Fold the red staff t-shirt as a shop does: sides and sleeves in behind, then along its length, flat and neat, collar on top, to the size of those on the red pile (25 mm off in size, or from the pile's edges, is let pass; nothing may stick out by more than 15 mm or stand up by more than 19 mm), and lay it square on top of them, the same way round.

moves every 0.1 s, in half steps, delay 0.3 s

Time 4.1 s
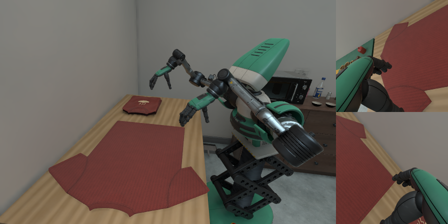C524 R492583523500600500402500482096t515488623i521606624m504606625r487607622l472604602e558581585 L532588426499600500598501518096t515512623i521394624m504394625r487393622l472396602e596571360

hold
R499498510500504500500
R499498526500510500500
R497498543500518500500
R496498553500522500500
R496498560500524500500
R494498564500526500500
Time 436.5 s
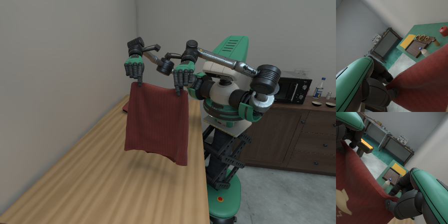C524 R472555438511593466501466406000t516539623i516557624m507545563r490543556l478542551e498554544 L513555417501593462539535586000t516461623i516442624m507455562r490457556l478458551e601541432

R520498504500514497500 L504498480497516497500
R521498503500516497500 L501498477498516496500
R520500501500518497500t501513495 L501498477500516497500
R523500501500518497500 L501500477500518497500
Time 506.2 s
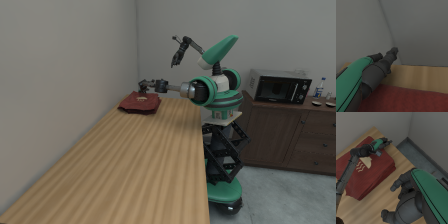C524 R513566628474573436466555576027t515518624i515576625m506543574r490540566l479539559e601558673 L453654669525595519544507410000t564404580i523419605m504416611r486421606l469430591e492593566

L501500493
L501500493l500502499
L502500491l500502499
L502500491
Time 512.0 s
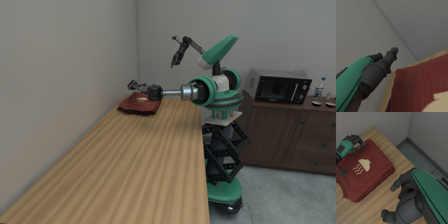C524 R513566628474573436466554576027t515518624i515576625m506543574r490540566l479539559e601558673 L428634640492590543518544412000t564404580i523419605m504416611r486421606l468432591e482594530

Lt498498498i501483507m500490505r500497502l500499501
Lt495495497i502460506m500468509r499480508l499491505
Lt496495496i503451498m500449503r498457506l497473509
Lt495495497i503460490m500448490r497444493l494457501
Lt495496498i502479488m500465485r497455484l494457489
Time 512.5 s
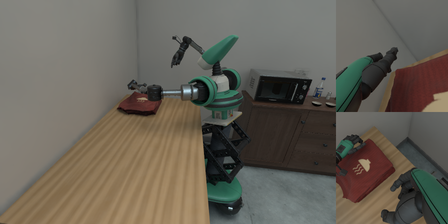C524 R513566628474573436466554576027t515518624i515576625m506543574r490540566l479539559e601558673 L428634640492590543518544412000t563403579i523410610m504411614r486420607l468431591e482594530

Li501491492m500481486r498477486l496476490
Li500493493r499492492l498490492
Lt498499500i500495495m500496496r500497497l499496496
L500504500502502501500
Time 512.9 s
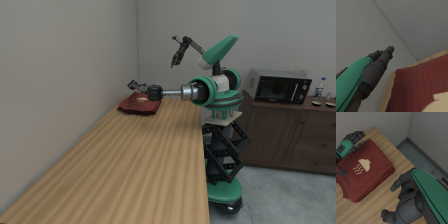C524 R513566628474573436466554576027t515518624i515576625m506543574r490540566l479539559e601558673 L428634640492590543518544412025t558398575i526362603m504353608r483360602l462384592e482594530

L502510501502506501500t499499499
L502520501503510500500l500499499
L500526503504514501500
L500530503504514501500t501501500
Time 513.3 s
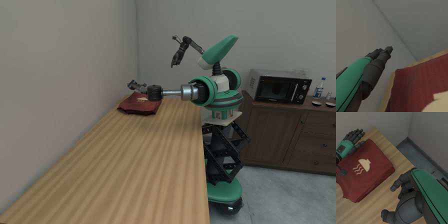C524 R513566628474573436466554576027t515518624i515576625m506543574r490540566l479539559e601558673 L428635640492589544517545412030t556396575i527357597m504347602r482355597l460378586e482594530

L500532503504512501500t501501500
L500532503502508501500
L500532500502504501500
L500528500500502500500e503510508
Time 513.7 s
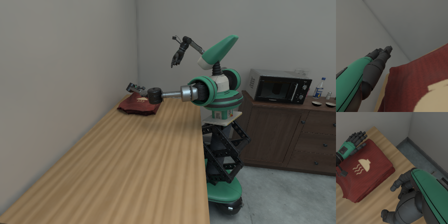C524 R513566628474573436466554576027t515518624i515576625m506543574r490540566l479539559e601558673 L428640641495588546509547412029t555396574i527356597m504347602r483355598l460377585e483600533

L500526500t499499500e502506507
L500518500
hold
hold
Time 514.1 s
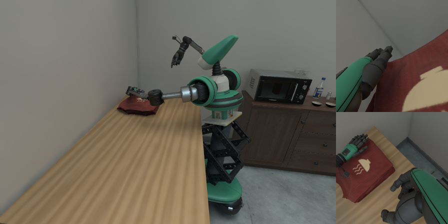C524 R513566628474573436466554576027t515518624i515576625m506543574r490540566l479539559e601558673 L428647641497588547506547412030t556397574i527356597m504347602r483355598l460377585e484604536

Lt501500500
hold
L500500500
Lt497499500
L502504501
L500508500
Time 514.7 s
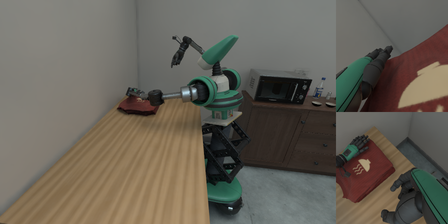C524 R513566628474573436466554576027t515518624i515576625m506543574r490540566l479539559e601558673 L428649641497588547506547412030t557396574i527356597m504347602r483355598l460377585e484604536

L500512500500498500500t501501500
L500512500t502501500
L500510500
L500510500
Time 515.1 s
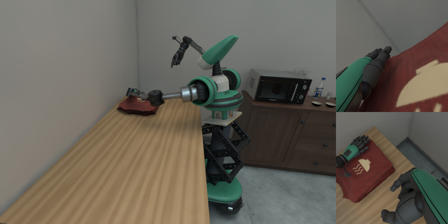C524 R513566628474573436466554576027t515518624i515576625m506543574r490540566l479539559e601558673 L428650641497588547506547412029t554395574i527356597m504347602r483355598l460377585e484605537

L501512498
L503512500
L500510500
L500510500
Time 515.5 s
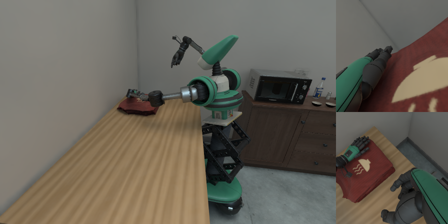C524 R513566628474573436466554576027t515518624i515576625m506543574r490540566l479539559e601558673 L428652641496588547507547412030t556396574i527356597m504347602r483355598l460377585e484606537

L500512500
L500512500
L500510500
L500508500
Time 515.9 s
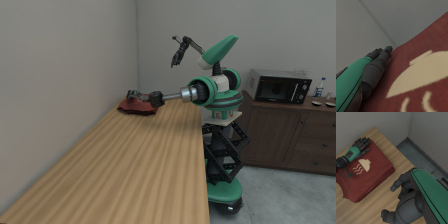C524 R513566628474573436466554576027t515518624i515576625m506543574r490540566l479539559e601558673 L428655641496588547507547412030t556396574i527356597m504347602r483355598l460377585e485608538

L500506500
L500506500
L500506500
L501508498
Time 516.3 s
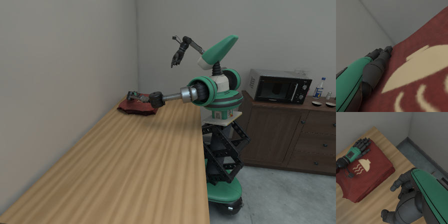C524 R513566628474573436466554576027t515518624i515576625m506543574r490540566l479539559e601558673 L428657641496588547507547412030t556396574i527356597m504347602r483355598l460377585e485609538

L503508500
hold
hold
L500500500
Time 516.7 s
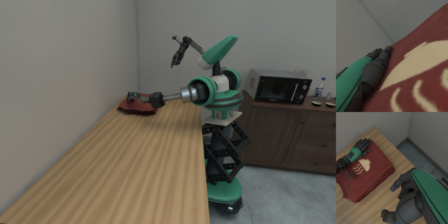C524 R513566628474573436466554576027t515518624i515576625m506543574r490540566l479539559e601558673 L428659641496588547507547412030t556396574i527356597m504347602r483355598l460377585e485610539

hold
Lt499500500
L500500500
hold
L500502500
L500504500
L500504500
L500504500
L500504500
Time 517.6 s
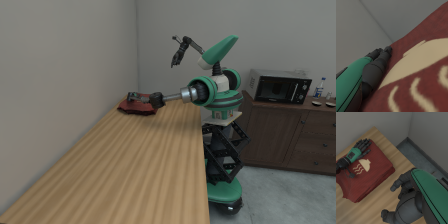C524 R513566628474573436466554576027t515518624i515576625m506543574r490540566l479539559e601558673 L428659641496588547507547412030t555396574i527356597m504347602r483355598l460377585e486610539

L500504500
L500504500
hold
L500504500t499500501
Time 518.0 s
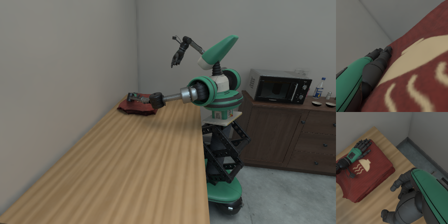C524 R513566628474573436466554576027t515518624i515576625m506543574r490540566l479539559e601558673 L429660641496588547507547412030t555396574i527356596m504347602r483355598l460377585e486611540

L500504500t498499501
L500506500t497499501
Lt496499500i500501501
Lt497500500
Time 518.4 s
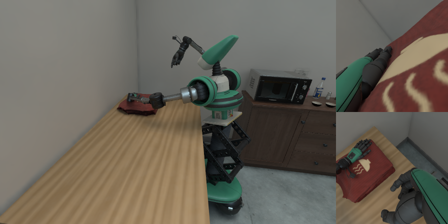C524 R513566628474573436466554576027t515518624i515576625m506543574r490540566l479539559e601558673 L429661641496588547507547412030t555396574i527356596m504347602r483355598l460377585e486611540

L498504499500500500500
hold
L500504500t499499500
Lt498499500
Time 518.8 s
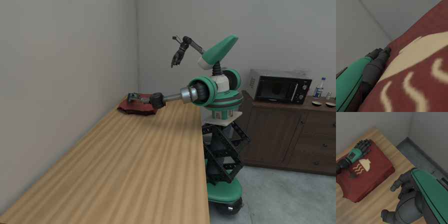C524 R513566628474573436465554576027t515518624i515576625m506543574r490540566l479539559e601558673 L429661641496588547507547412029t551395574i527356597m504346602r483355598l460377585e486611540

L500500500t499499500
L500498500t500501500
L498496499i500501501
L498492499
L500486500t498499501
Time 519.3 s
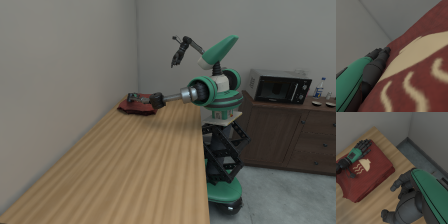C524 R513566628474573436465554576027t515518624i515576625m506543574r490540566l479539559e601558673 L429661641496588547507547412028t551395574i527356597m504346602r483355598l460377585e486611540

L500480500
L501474498t501499500i500499500
L501468498t505501500
L500462500t504501500
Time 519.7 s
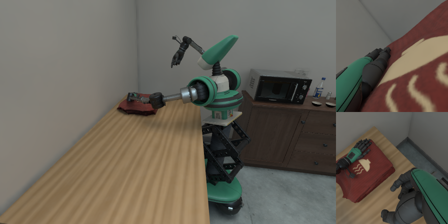C524 R513566628474573436466554576027t515518624i515576625m506543574r490540566l479539559e601558673 L428659641496588547507547412029t551395574i527357597m504347602r483355598l460377585e486610539

L500456500i500499499
L503454500t502501500i500499498
L503452500t499500500
L501450498t501500500
